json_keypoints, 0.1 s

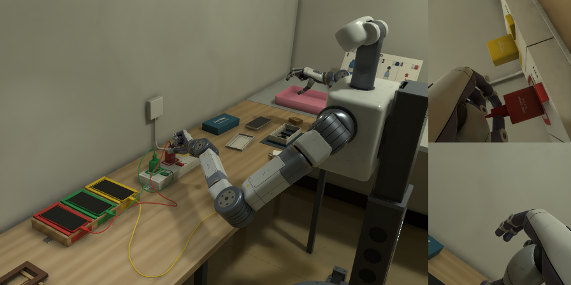R 455 -521 223, 70 11 -70, 69 10 71, 69, tips 15 5 124, 23 88 126, 6 89 125, -10 40 66, -22 40 59. L 690 143 92, 91 25 -35, -29 95 -8, 2, tips 13 -34 107, 18 -58 108, 6 -45 62, -10 -43 55, -22 -42 50. Base. Camera -246 1421 894, 45 -78 -44, -85 -52 5
{"right": {"points": [370.8, -533.9, 306.6, 424.7, -525.4, 190.9, 486.2, -516.3, 254.1], "thumb": [14.6, 4.8, 124.1], "index": [23.3, 88.5, 125.7], "middle": [6.2, 88.6, 125.3], "ring": [-9.8, 40.0, 65.8], "little": [-21.5, 39.5, 59.4]}, "left": {"points": [581.6, 113.4, 133.3, 687.0, 153.6, 90.9, 693.5, 132.4, 92.8], "thumb": [13.3, -34.3, 106.6], "index": [18.3, -57.8, 108.0], "middle": [6.4, -45.3, 62.5], "ring": [-10.1, -43.4, 55.5], "little": [-22.0, -42.1, 50.4]}, "base": [0.0, 0.0, 0.000]}

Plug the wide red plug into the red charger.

{"right": {"points": [373.9, -533.8, 305.8, 427.4, -525.3, 189.9, 489.0, -516.2, 252.9], "thumb": [14.0, 5.4, 123.7], "middle": [6.2, 89.2, 125.4], "ring": [-9.8, 39.9, 65.7], "little": [-21.4, 39.5, 59.5]}, "left": {"points": [581.9, 113.4, 127.1, 687.3, 152.6, 83.9, 693.2, 133.5, 85.5], "thumb": [15.8, -40.8, 103.1], "index": [19.8, -51.3, 104.5], "middle": [6.5, -44.5, 63.1], "ring": [-10.2, -43.7, 55.3], "little": [-21.5, -41.7, 50.8]}}
